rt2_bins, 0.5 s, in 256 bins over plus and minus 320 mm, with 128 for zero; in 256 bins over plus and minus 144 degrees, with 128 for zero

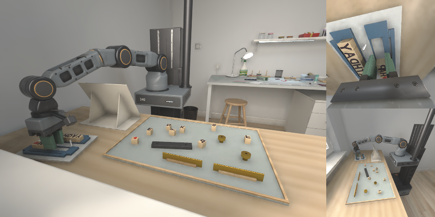R 686 -136 36, 0 0 -100, 98 19 0, 23. Base. Camera 996 362 312, -89 -31 -33, -32 95 -1

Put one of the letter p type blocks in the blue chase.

0 128 128 126 128 128 128 152 128 128 128
